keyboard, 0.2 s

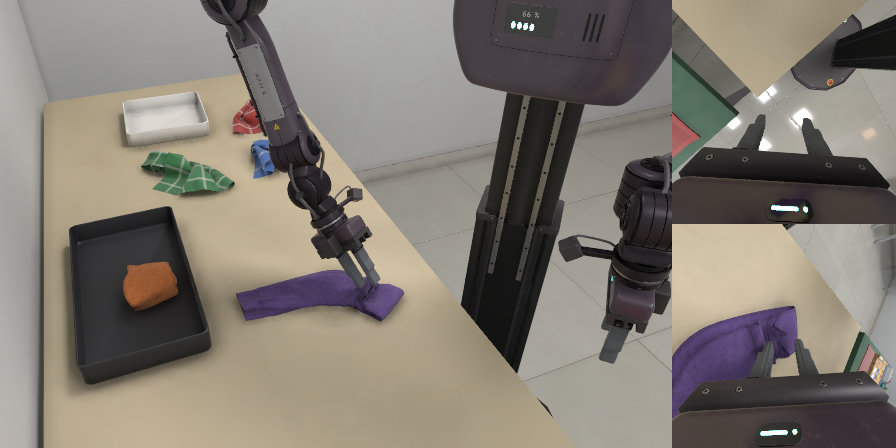R 59 753 837, 52 78 -36, 64 -63 -44, 30. L 390 622 566, 1 100 0, 39 0 92, 52. Base. Camera 803, 0 60 80, 100 0 0

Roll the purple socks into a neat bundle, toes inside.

R> r10 w1 i4 j6 z2
